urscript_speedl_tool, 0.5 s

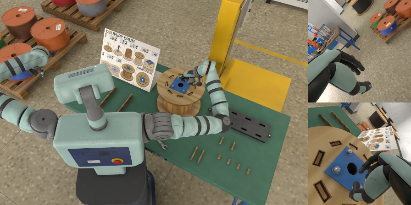R 171 1071 882, 1 100 1, -82 0 58, 12, tips 12 22 91, 15 57 92, 5 38 57. L -611 941 845, 0 100 0, 93 0 -38, 27, tips 13 -20 104, 18 -59 105, 3 -59 105. Base. Camera 1289, -1 82 57, 100 1 0

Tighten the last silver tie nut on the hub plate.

speedl(in_tool([0.071, -0.006, 0.025, -0.01, 0.00, 0.09]), a=5) # right
rq_move(217) # right
set_thumb([0.000, 0.000, 0.000]) # right
set_index([0.000, 0.000, 0.000]) # right
set_middle([0.000, -0.003, 0.010]) # right
speedl(in_tool([-0.001, 0.000, 0.000, 0.00, 0.00, 0.00]), a=5) # left
rq_move(171) # left
set_thumb([0.000, 0.000, 0.000]) # left
set_index([0.000, 0.000, 0.000]) # left
set_middle([0.000, 0.000, 0.000]) # left
set_base([0.000, 0.000, 0.000])
